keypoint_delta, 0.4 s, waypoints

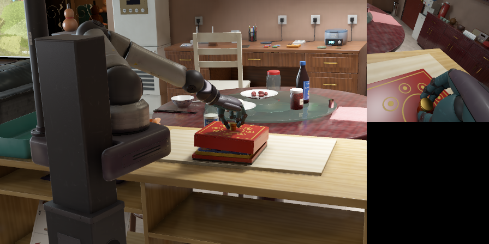R 148 522 1915, 14 95 27, 97 -18 16, 18, tips 14 29 124, 24 62 126, 6 63 125, -10 43 56, -22 42 51. Base. Camera 639, -1 26 97, 100 5 0

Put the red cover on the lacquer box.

R491506496515497503486502498t502517495i498490497m500493497r500499500l501500500
